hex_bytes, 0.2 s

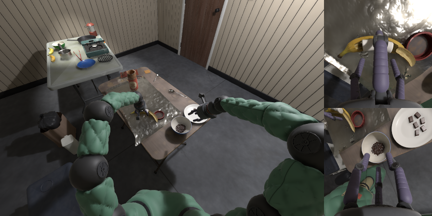R 197 639 496, -33 86 39, 73 -4 69, 45. L -149 797 661, 5 95 30, 93 -15 33, 82. Camera 844, 0 75 66, 100 0 0

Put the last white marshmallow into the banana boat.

8008008008008008009027FD7FE8AA800800800319
